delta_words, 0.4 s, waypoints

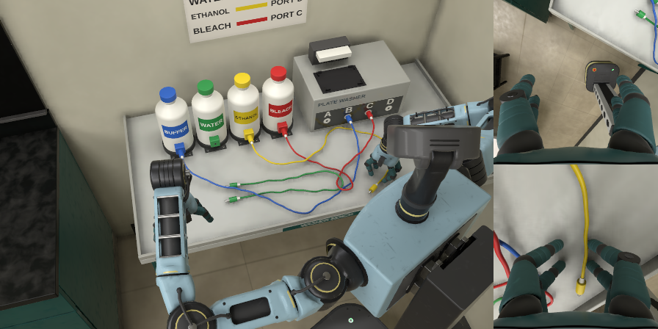R 412 1310 957, -1 100 0, 80 0 -59, 33, tips 19 -25 131, 19 25 131, -19 25 131, -19 -24 131. L -191 1008 580, 0 100 0, 79 0 62, 112, tips 19 66 131, 19 -66 131, -19 -66 131, -19 66 131. Base. Camera 1325, -3 79 61, 100 4 0

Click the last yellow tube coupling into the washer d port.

R left 2 down 1 near 4 ccw 2 close 6t500502500i500499500m500499500r500501500 L right 0 B500500500
